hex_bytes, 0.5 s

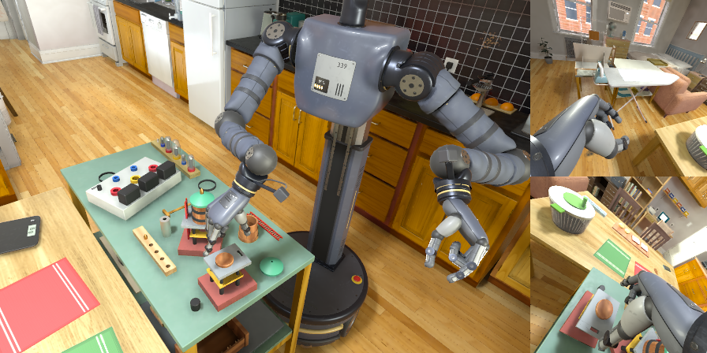R -59 626 617, 0 100 2, -80 2 -60, 73, tips 15 -13 123, 16 105 124, 6 45 81, -11 41 76, -22 39 77. L 354 491 438, -56 68 -48, -65 0 76, 15, tips 15 -26 124, 15 -68 125, 6 -44 74, -10 -40 66, -22 -40 60. Base. Camera 1547, 3 57 82, 100 -6 0

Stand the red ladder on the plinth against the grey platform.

7E37EE7A67E77EF8016A27FF8A18127FD76A80B8008008008007F98037FB8047E7800800800800800800D88800800800800800800800800800800800800800800800800800800
